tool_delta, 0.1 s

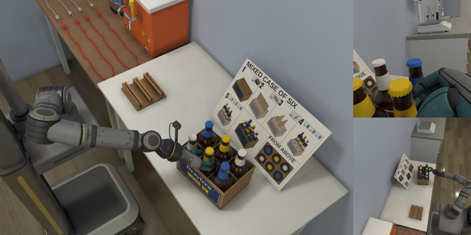R 109 1020 608, 65 60 46, 58 0 -82, 26, tips 12 19 104, 18 57 105, 4 58 105. Base. Camera 1204, 0 80 61, 100 0 0

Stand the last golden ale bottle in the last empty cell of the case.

R497500502500500500487t500502500i500499499m500500499
